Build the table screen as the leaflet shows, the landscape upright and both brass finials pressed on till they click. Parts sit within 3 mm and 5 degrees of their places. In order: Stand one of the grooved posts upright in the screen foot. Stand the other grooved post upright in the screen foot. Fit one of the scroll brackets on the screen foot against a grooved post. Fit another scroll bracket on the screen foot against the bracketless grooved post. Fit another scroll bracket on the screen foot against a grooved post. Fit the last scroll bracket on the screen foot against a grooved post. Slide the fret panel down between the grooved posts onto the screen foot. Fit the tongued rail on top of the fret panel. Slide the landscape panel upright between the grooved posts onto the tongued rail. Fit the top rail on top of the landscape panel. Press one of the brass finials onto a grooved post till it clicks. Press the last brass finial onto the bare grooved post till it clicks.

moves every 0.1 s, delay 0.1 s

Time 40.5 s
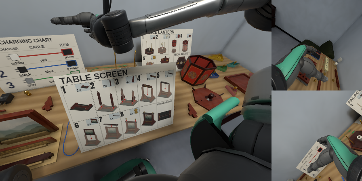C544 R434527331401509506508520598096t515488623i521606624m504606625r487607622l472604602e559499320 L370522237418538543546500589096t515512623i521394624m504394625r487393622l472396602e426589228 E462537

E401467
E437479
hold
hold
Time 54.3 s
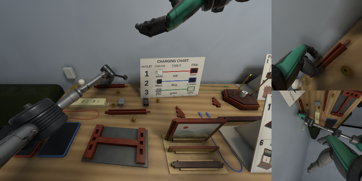C540 R510499345418472550459590483096t515488623i521606624m504606625r487607622l472604602e612515263 L451607403468592521497521402042t515482624i524425626m506425625r490460566l478461560e433562290 E500530

L498519501
L498513501
L498507500501500500500
L499504500
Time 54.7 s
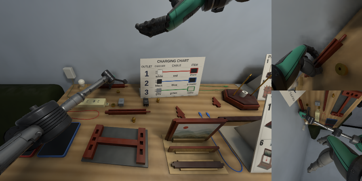C540 R510499345418472550459590483096t515488623i521606624m504606625r487607622l472604602e612515263 L450614403468592521497522402042t515482624i524425626m506425625r490460566l478461560e435564289 E500530

L499502500
hold
Lt500500501
L499502500
Lt500498501i500503500m500503500
L499504500t500495500i500506500m500505500
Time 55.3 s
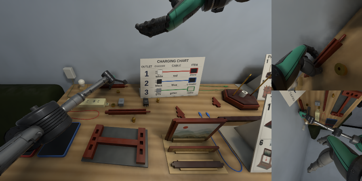C540 R510499345418472550459590483096t515488623i521606624m504606625r487607622l472604602e612515264 L450614403468592522497522402041t515481625i524425626m506425625r490460566l478461560e435564290 E500530

L498505500t500494500m500505500
L498505500t501494500i500506500m500505500
R499500501 Lt502495500i500506500m500505500
Lt502495500i500506500m500505500
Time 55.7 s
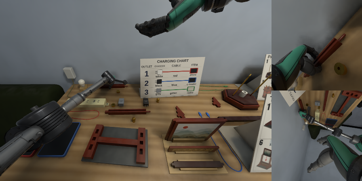C539 R510499345418472550459590483096t515488623i521606624m504606625r487607622l472604602e612515264 L450614403468592522497522402029t513476625i524433626m506432625r490460566l478461560e435564290 E500530

Lt502494500i500506500m500505500
Lt502494500i500506500m500505500
Lt502497500i500502500m500505500
Lt502494499i499504499m500502499
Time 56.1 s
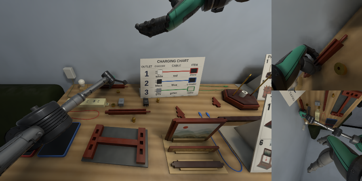C540 R510499345418472550459590483096t515488623i521606624m504606625r487607622l472604602e612515264 L450614403468592522497522402022t513473625i524437626m506437626r490460566l478461560e435564290 E500530

Lt503487496i499507497m500505497r500500498l501499498
Lt504479494i498510497m500508496r500500497
Lt504478493i499511496m500509496l501499497
Lr500500497l501500497
R500500500500500501500 L499502500r500500497
R499498500498500504500 L499493497500500499500l500500498
